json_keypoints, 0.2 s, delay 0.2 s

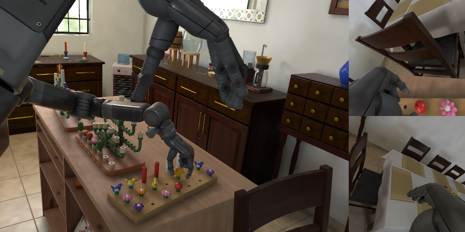R 440 -320 534, 0 0 -100, 100 0 0, 96, tips 15 -12 123, 21 106 124, 4 106 125, -13 107 122, -28 104 102. L 576 211 99, 0 0 -100, -90 44 0, 23, tips 15 -21 124, 15 -74 126, 6 -43 74, -10 -40 66, -21 -39 60. Base. Camera 352 -688 637, 19 92 -34, 98 -17 8
{"right": {"points": [440.4, -320.3, 653.8, 381.8, -320.4, 534.1, 497.8, -320.3, 533.6], "thumb": [15.0, -12.0, 123.1], "index": [21.1, 105.6, 124.2], "middle": [4.0, 106.3, 125.3], "ring": [-12.5, 106.7, 121.6], "little": [-28.1, 104.3, 102.2]}, "left": {"points": [575.4, 210.7, 218.9, 556.3, 220.2, 98.9, 594.9, 201.5, 99.0], "thumb": [15.0, -20.6, 124.4], "index": [15.2, -73.8, 125.9], "middle": [6.1, -43.2, 74.1], "ring": [-10.2, -40.2, 65.9], "little": [-21.1, -38.8, 59.5]}, "base": [0.0, 0.0, 0.000]}

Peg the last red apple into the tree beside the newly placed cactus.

{"right": {"points": [440.2, -320.4, 653.8, 381.8, -320.7, 534.0, 497.8, -320.6, 533.7]}, "left": {"points": [575.2, 210.4, 195.1, 556.1, 219.7, 75.1, 594.5, 201.5, 75.2], "thumb": [15.0, -20.7, 124.4], "index": [15.1, -73.6, 125.9], "middle": [6.1, -43.3, 74.3], "ring": [-10.3, -40.2, 65.9], "little": [-20.7, -38.8, 59.5]}, "base": [-0.1, 0.1, 0.000]}
